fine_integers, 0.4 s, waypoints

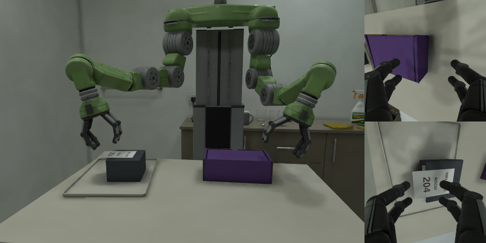R 555 -377 125, -3 28 -96, -12 95 28, 56, tips 18 -36 146, 18 36 146, -18 36 147, -18 -36 147. L 491 209 112, 0 -42 -91, 1 91 -42, 97, tips 19 56 147, 18 -57 147, -18 -57 147, -18 57 147. Base. Camera 1388 -6 341, -98 -13 -17, -13 99 0
55549,-37729,12463,1911,-30885,-4397,5554,1834,-3595,14640,1842,3559,14630,-1842,3579,14656,-1842,-3554,14678,49083,20926,11186,219,30687,-6722,9700,1878,5647,14697,1842,-5652,14690,-1842,-5695,14704,-1842,5685,14666,0,0,0

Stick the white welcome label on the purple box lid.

55460,-37471,8958,1913,-30884,-4410,5602,1834,-3557,14642,1842,3475,14632,-1842,3495,14658,-1842,-3527,14667,49091,20966,11217,218,30683,-6718,9674,1883,5636,14698,1842,-5687,14686,-1842,-5724,14700,-1842,5715,14662,10,18,-3
